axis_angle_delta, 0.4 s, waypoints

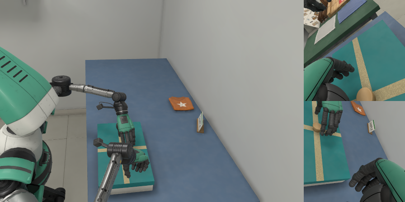R 442 -81 215, 1 0 -100, 64 77 1, 28, tips 15 25 124, 21 68 125, 4 68 125, -12 68 122, -27 70 110. L 445 212 116, 4 -4 -100, -13 99 -4, 96, tips 15 12 123, 21 -105 125, 4 -105 125, -12 -105 122, -27 -99 105. Base. Camera 310 -812 990, 21 83 -52, 98 -21 7

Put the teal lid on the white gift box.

right position: 0.1 0.0 -0.1; gripper: 2.8; thumb: 0.0 0.0 0.0; index: 0.0 0.0 0.0; middle: 0.0 0.0 0.0; ring: 0.0 0.0 0.0; little: 0.0 -0.1 0.0
left position: -0.3 3.1 4.0; rotation: 0.15 0.21 0.97 7.1; thumb: 0.0 0.1 0.0; index: 0.0 -0.1 0.0; middle: 0.0 -0.1 0.0; ring: 0.0 -0.2 0.0; little: -0.1 -0.4 -0.3
base: -0.1 0.0 0.0
